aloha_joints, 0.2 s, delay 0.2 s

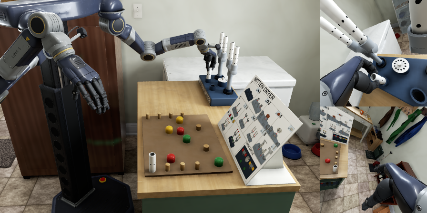R joints 70 79 -47 103 71 -100 19, 464 -361 370, 0 0 -100, 100 0 0, 96, tips 15 -12 123, 21 106 124, 4 106 125, -13 107 122, -28 104 102. L joints 72 53 -50 69 9 -84 54, 439 650 138, 0 0 -100, -16 -99 0, 17, tips 15 -30 124, 24 -61 126, 6 -63 125, -10 -43 56, -22 -42 51. Torso joints 701. Base. Camera 1016 -884 756, -45 75 -48, 86 52 1
[1.253, 0.926, -0.871, 1.208, 0.152, -1.466, 0.947, 0.17, 0.015, -0.030, 0.124, 0.024, -0.061, 0.126, 0.006, -0.063, 0.125, -0.010, -0.043, 0.056, -0.022, -0.042, 0.051, 1.228, 1.373, -0.821, 1.790, 1.233, -1.738, 0.328, 1.00, 0.015, -0.012, 0.123, 0.021, 0.106, 0.124, 0.004, 0.106, 0.125, -0.013, 0.107, 0.122, -0.028, 0.104, 0.102, 0.701, 0.000, 0.000, 0.000]

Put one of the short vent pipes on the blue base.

[1.256, 0.896, -0.883, 1.207, 0.121, -1.434, 0.963, 0.02, 0.016, -0.042, 0.121, 0.022, -0.053, 0.123, 0.006, -0.056, 0.123, -0.010, -0.043, 0.056, -0.021, -0.042, 0.051, 1.228, 1.372, -0.821, 1.790, 1.233, -1.738, 0.328, 1.00, 0.015, -0.012, 0.123, 0.021, 0.106, 0.124, 0.004, 0.106, 0.125, -0.013, 0.107, 0.122, -0.028, 0.104, 0.102, 0.701, 0.000, 0.000, 0.000]
